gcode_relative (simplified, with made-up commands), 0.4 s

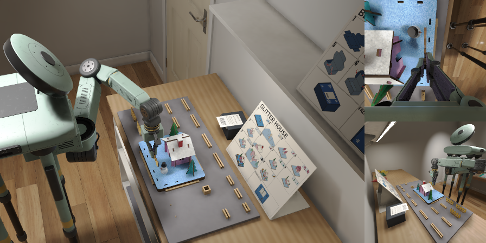R 515 -9 121, 0 1 -100, -100 0 0, 3. Base. Camera 173 -1180 1405, 28 69 -67, 93 -36 2

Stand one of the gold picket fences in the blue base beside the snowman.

G91 G1 X-9.7 Y-28.8 Z-41.2 A0.0 B0.0 C0.0 S0.2
